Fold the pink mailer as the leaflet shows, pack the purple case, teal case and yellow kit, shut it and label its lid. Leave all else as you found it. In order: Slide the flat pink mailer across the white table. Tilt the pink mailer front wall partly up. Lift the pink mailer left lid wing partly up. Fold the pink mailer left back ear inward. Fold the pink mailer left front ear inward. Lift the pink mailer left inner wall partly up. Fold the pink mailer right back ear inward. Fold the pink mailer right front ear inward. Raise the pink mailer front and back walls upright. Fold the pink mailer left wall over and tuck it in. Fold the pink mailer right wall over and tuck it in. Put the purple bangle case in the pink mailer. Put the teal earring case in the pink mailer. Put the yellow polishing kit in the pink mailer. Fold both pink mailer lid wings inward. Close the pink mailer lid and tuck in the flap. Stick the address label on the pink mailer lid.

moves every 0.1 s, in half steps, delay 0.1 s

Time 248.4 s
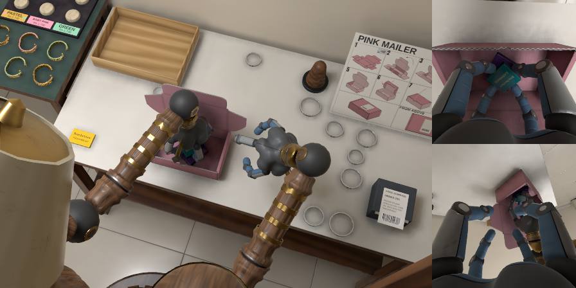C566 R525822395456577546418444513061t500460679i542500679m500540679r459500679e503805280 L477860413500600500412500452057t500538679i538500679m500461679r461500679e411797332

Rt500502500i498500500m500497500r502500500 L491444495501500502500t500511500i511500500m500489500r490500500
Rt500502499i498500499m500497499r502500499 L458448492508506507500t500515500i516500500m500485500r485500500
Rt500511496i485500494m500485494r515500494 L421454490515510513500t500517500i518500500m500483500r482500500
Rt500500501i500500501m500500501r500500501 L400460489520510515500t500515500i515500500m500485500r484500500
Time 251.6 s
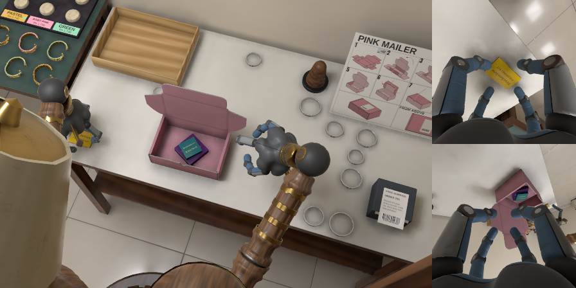C566 R525822395456577546418445513049t500466679i535500679m500535679r465500678e503805280 L383870426500600499470499405083t500552679i550500678m500449678r450500679e383804322

hold
L500502497t500503501i505500501r495500501
Lt500502500i504500501m500496501r495500501
Lt500497500i499500501m500502501r502500501
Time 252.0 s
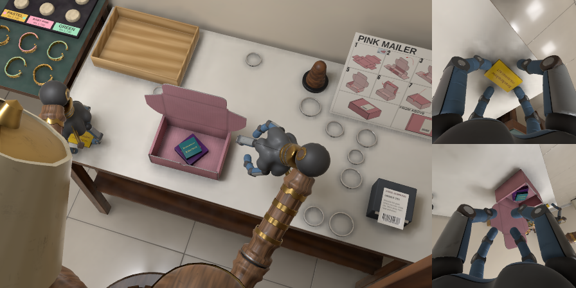C566 R525822395456577546418444513049t500466679i535500679m500535679r465500678e503805280 L384870426500600500470500405082t500552679i551500678m500450679r449500679e383804322

L499502498t500495500i496500500m500504500r504500500
L500500497r505500500
Lt500495500i495500500m500505500r506500500
R499498498 Lt500495500i500500501m500505500r501500500
Lt500495500i501500500m500505500
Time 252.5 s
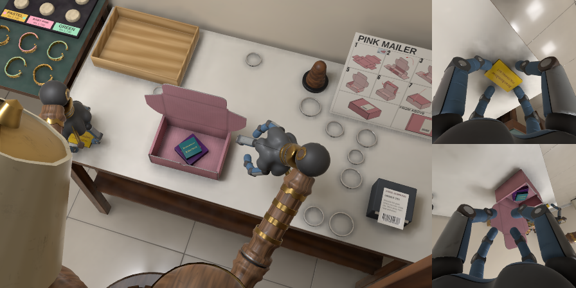C566 R525822395456577546418445513049t500466679i535500679m500535679r465500678e503805280 L384870427500600500470500405071t500545679i549500679m500455679r452500679e383804322

Lt500495500i501500500m500505500
Lt500495500m500505500
Lt500495500m500505500
Lt500495500m500505500
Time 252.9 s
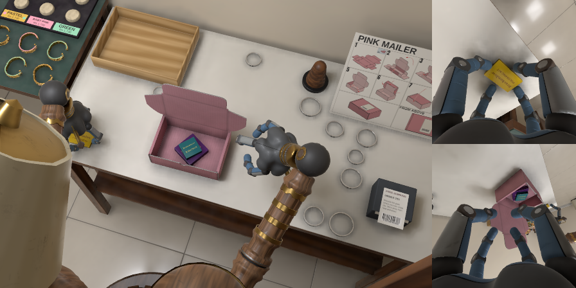C566 R525822395456577546418445513049t500466679i535500679m500535679r465500678e503805280 L384870426500600500470500405057t500538679i549500679m500461679r452500679e383804322

Lt500495500m500505500
Lt500495500m500505500
Lt500495500m500505500
Lt500499500i499500500m500501500
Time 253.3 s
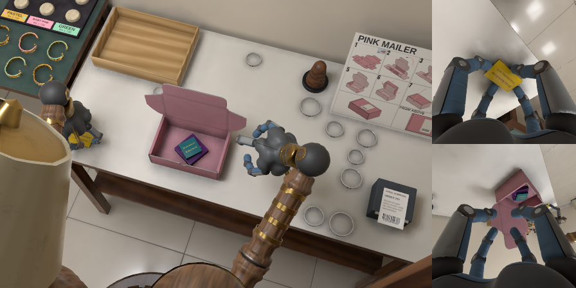C566 R525822395456577546418445513049t500466679i535500679m500535679r465500678e503805280 L384870426500600500470500405048t500534679i549500679m500466679r452500679e383804322

L499502498t500495498i492500498m500507497r508500498
Lt500491495i485500495m500514493r515500495
Lt500487494i481500494m500518491r520500493
Lr518500494
Lt500489495i483500495m500517493
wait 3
L500492497
L502480496
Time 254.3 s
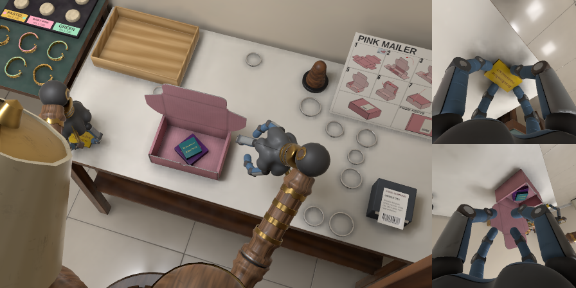C566 R525822395456577546418445513049t500466679i535500679m500535679r465500678e503805280 L384870426500600500470500405045t500532678i547500678m500467678r454500678e383804322

L512448496500506500500
L531420494500512500500
L561424488500522500500
L586444483500532500500
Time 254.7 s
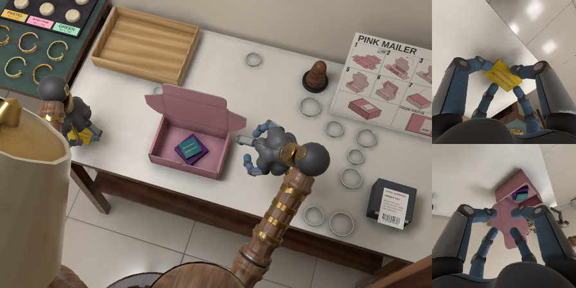C566 R525822395456577546418445513049t500466679i535500679m500535679r465500678e503805280 L391857425500600501461500408045t500532678i547500678m500467678r454500678e384804322

L599458481500538500500
L604464480499538498500
L604468480497536500500
L602470478499534498500
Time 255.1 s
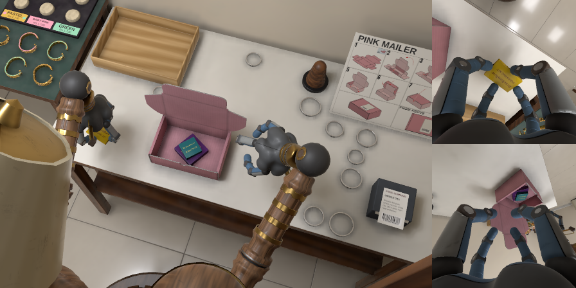C566 R525822395456577546418445513049t500466679i535500679m500535679r465500678e503805280 L413849421500600500437500422045t500532678i547500678m500467678r454500678e388804323

L602476478502530499500
L603482475502524499500
L604486474502520499500e536492510
L606490473502518499500
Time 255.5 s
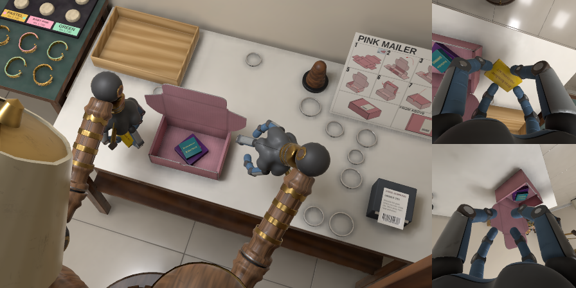C566 R525822395456577546418445513049t500466679i535500679m500535679r465500678e503805280 L436844416500600501423501436045t500532678i547500678m500467678r454500678e394803324

L606492473502518499500
L604494477502516499500
L603500483499516498500
L602510491499514498500
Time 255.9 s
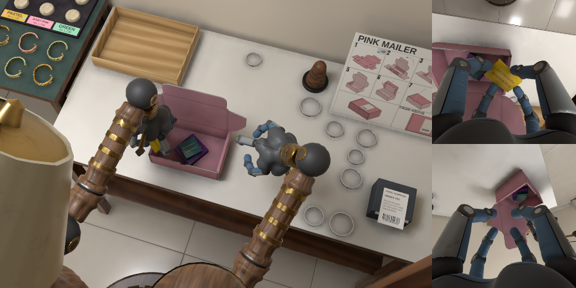C566 R525822395456577546418445513049t500466679i535500679m500535679r465500678e503805280 L457844412500600502416501445045t500532678i547500678m500467678r454500678e402801327

L594530500497510500500
L579542504497508500500
L544528504
L513508500
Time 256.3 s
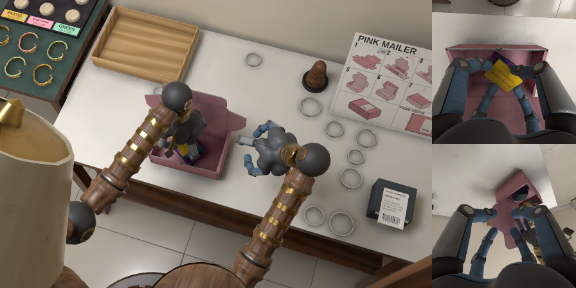C566 R526822395456577546418444513049t500466679i535500679m500535679r465500678e503805280 L476851412498600500412499452045t500532678i547500678m500467678r454500678e411797333

hold
L494498499500500497500m499517492
L496504501
L499524506
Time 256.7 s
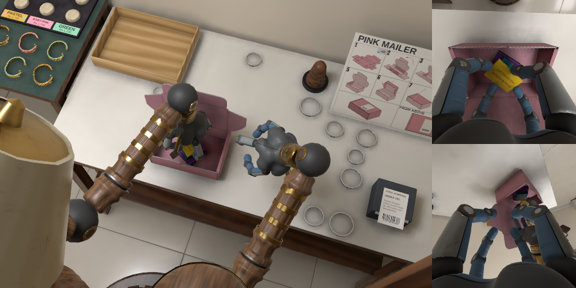C566 R525822394456577546418444513049t500466679i535500679m500535679r465500678e503805280 L476851412500600500412500452045t500532678i547500678m500467678r454500678e410797333

L503544510
L502542509
L500528503
L496512498
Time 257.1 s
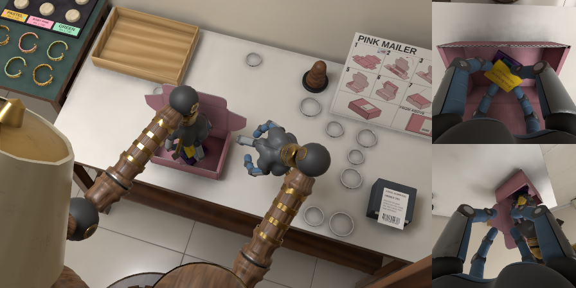C566 R525822395456577546418444513049t500466679i535500679m500535679r465500678e503805280 L477859414500600500412500452045t500532678i547500678m500467678r454500678e411796334

hold
hold
hold
L500496500t500492496i487500496m499513494r513500496
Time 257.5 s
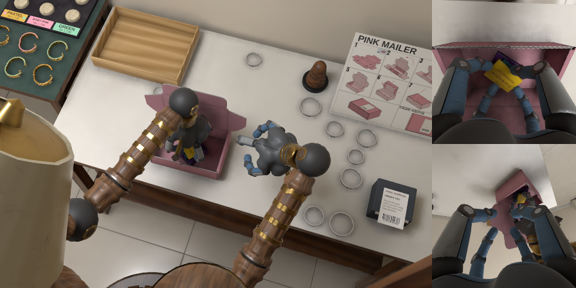C566 R525822395456577546418444513049t500466679i535500679m500535679r465500678e503805280 L477860414500600500412500452045t500532678i547500678m500467678r454500678e410797333

Lt500497499i496500499m500504498r504500499
Lt500501500i501500500m500499500r499500500
L496494498t500501500i501500500m500499500r499500500
L495466494t500502500i502500500m500499500r498500500
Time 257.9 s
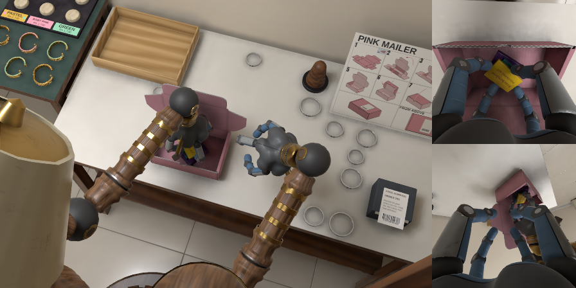C566 R525822395456577546418444513049t500466679i535500679m500535679r465500678e503805280 L477859414500600500412500452049t500534679i549500679m500466679r452500679e410796333

L493438491500502500500t500502500i502500500m500498500r498500500
L482442494503520495500t500508500i506500500m500492500r495500500
L468462497505538491500t500516500i511500500m500484500r489500500
L458474498505546491500t500518500i513500500m500482500r487500500
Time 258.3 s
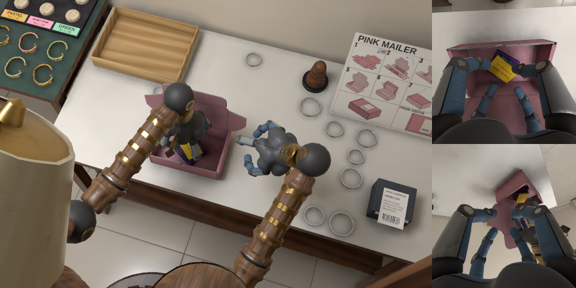C566 R525822395456577546418444513049t500466679i535500679m500535679r465500678e503805280 L473848413505600503405505469070t500546679i556500679m500456679r445500679e407798331

L456474496504550492500i508500500r491500500
L456474496504550492500i503500500r497500500
L459474496505548491500i498500500r502500500
L460476498508546491500i497500500r504500500
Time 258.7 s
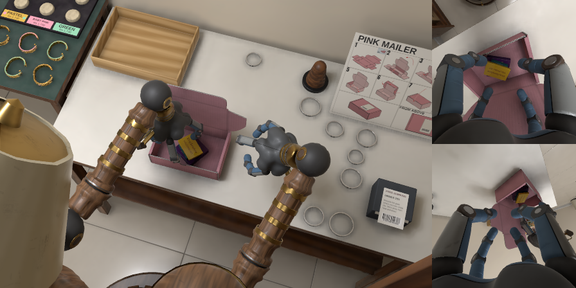C566 R525822395456577546418444513049t500466679i535500679m500535679r465500678e503805280 L465843412512599503401512502089t500555679i561500679m500446679r439500679e399801327

L460476498510546490500i495500500r504500500
L459476499509544488500i495500500r504500500
L458476502509542488500r503500500
L457472503510542487500
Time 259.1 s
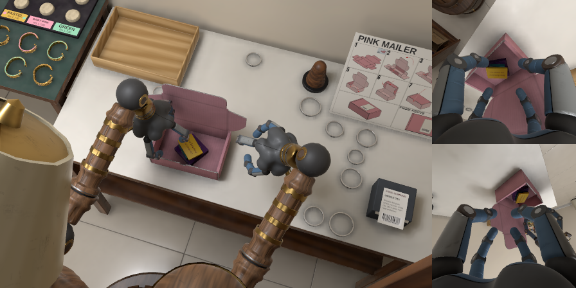C566 R525822395456577546418444513049t500466679i535500679m500535679r465500678e503805280 L456837413523597505410519540089t500555679i556500679m500446679r444500679e393803323

L451470505509538483500
L434466513509522473500i499500500
L422460523507502467500
L417460527502484463500
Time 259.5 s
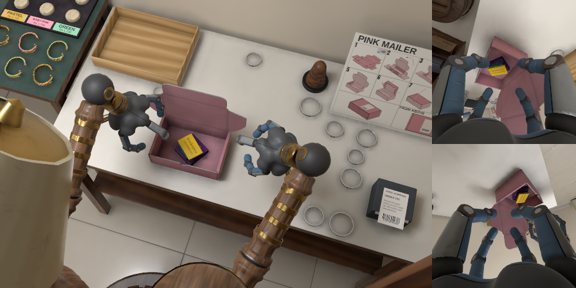C566 R525822395456577546418444513049t500466679i535500679m500535679r465500678e503805280 L444830416540591507421531553089t500555679i555500679m500446679r445500679e386805318

L419464530497474464500
L422466530493470465500
L431466526493472468500
L458480515495482481500
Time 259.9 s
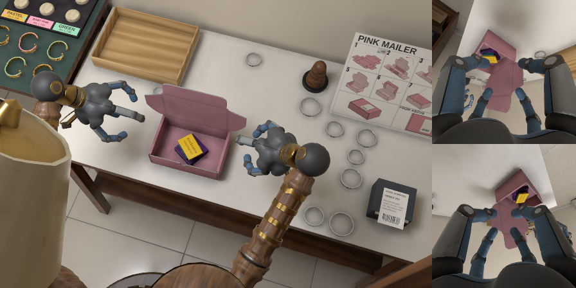C566 R525822395456577546418444513049t500466679i535500679m500535679r465500678e503805280 L428822423561578514423553535089t500555679i555500679m500446679r445500679e381805316

L485492504
hold
L500500497500500500500
L500500497
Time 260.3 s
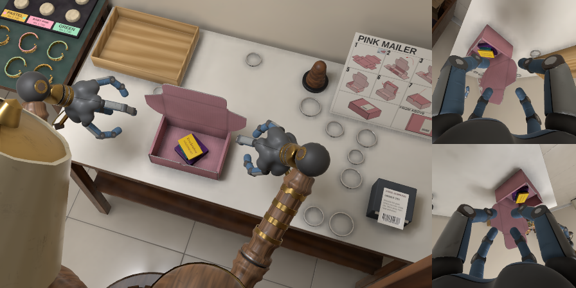C566 R525822395456577546418444513049t500466679i535500679m500535679r465500678e503805280 L427821423563577515424556533089t500555679i555500679m500446679r445500679e381805316

R498498501500498500500 L503498500501502502500t500498500i497500500m500502500r503500500
R498494520501484494500 L515494519503516508500t500492500i492500500m500508500r508500500
R497492538499468488500 L528492536505532513500t500489500i488500500m500512500r512500500
R497492548498462484500 L536490546508540517500t500489500i488500500m500512500r512500500
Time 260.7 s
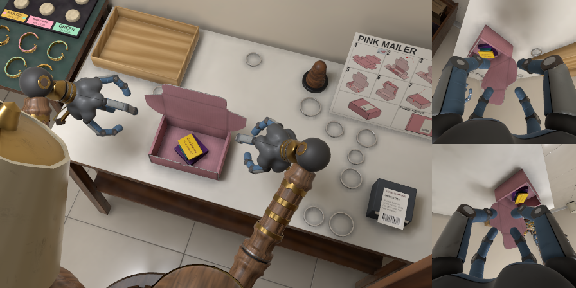C566 R525821399454579541415448503049t500466679i535500679m500535679r465500678e506803288 L429820427560579510426551543077t500548679i549500679m500451679r451500679e384804324

R498492550498460484500e524474586 L536490546508542517500t500488500i488500500m500512500r512500500
R497490545499462486500 L533486543508542517500t500498499i496500499m500504499r504500499
R493488543499462486500 L534484540508540517500t500488495i482500493m500518493r518500493
R493488543500462484500 L534486540509540518500t500497500i497500500m500503500r503500500e534460580
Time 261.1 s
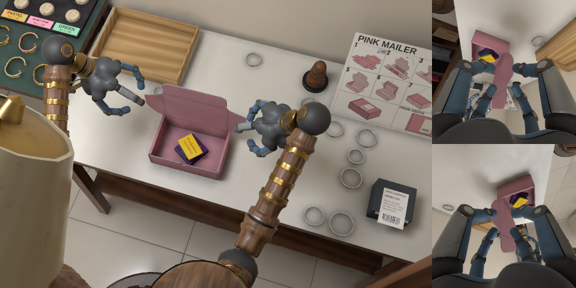C566 R524819411453585524413459474049t500466679i535500679m500535679r465500678e511797305 L438818438549587495440538570049t500536676i533500676m500467676r467500676e390797343

R496488546500462484500 L531488537508538517500t500499502i498500502r502500502
R496490546499462486500 L520492522506522511500t500502503m500496504r497500504
R496490544499466486500 L505496509502506503500t500494497i490500496m500510496r510500496
R496492524500478490500 L499498498t500482492i474500487m500526488r526500487
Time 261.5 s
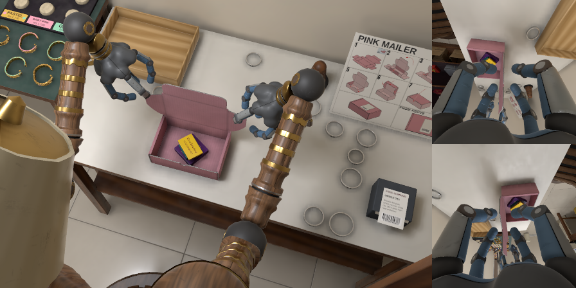C566 R523818420457590511419467451049t500466679i535500679m500535679r465500678e516789319 L441818443543590491449532580043t500533677i530500677m500470677r470500677e394792353

R498494504 Lt500500501i501500501m500499501r499500501
Li510500504r490500504
Lt500510505i516500507r484500507
hold
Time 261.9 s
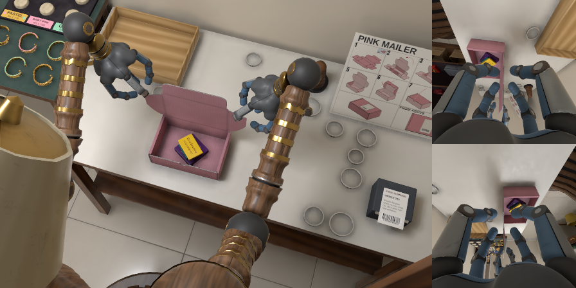C566 R523818420458590510419468450049t500466679i535500679m500535679r465500678e517788321 L441817442543590491449532580047t500534679i532500678m500468678r468500678e394792352

hold
R498500501 L502500499
hold
R497498500
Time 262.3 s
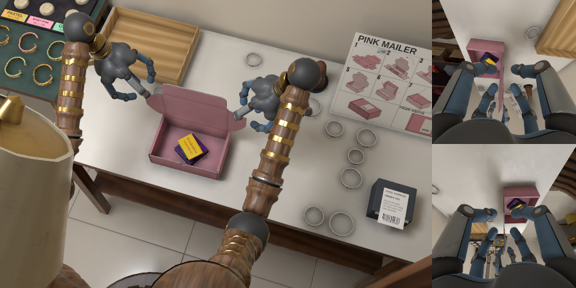C566 R523818421458590510419468450049t500466679i535500679m500535679r465500678e517788321 L442818443543590491449532579049t500535679i534500678m500466679r465500678e394792352

hold
hold
hold
R490516500t500504500i496500500m500495500r504500500 L509516495t500495500i496500500m500505500r504500500
R481534502 L515536493
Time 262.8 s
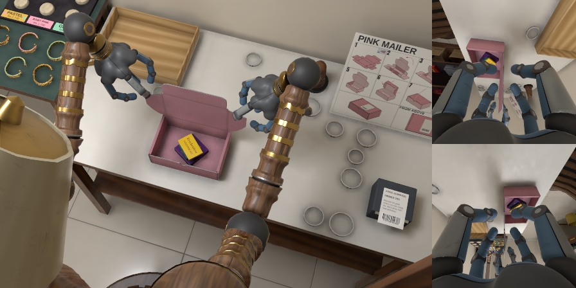C566 R523819421458590511419468450048t500466679i534500679m500534679r465500679e516788321 L442819442543590491449532579048t500534679i534500679m500466679r466500679e394792352

R477540500503500500500t500504500i496500500m500495500r504500500 L518542491t500495500i496500500m500506500r504500500
R478534502503500500500t500504500i495500500m500495500r504500500 L518538494t500495500i496500500m500506500r504500500
R483528501t500504500m500495500r504500500 L513532495t500495500i496500500m500506500r504500500
R488522501t500504500i495500500m500495500r504500500 L509522495t500495500i496500500m500506500r504500500
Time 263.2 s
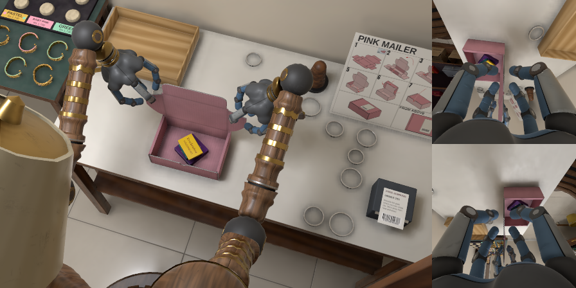C566 R519827422457590511420468450038t500471679i530500679m500529679r470500679e514790318 L446827441543590491449533579036t500528679i530500679m500472679r470500679e394794349

R494512499t500504500i495500500m500495500r505500500 L505510496t500495500i495500500m500506500r505500500
Rt500504500i495500500m500495500r504500500 Lt500495500i495500500m500506499r505500500
Rt500504500i495500500m500495500r505500500 Lt500495500i495500500m500506499r505500500
Rt500504500i495500500m500494500r505500500 Lt500495500i495500500m500506500r505500500
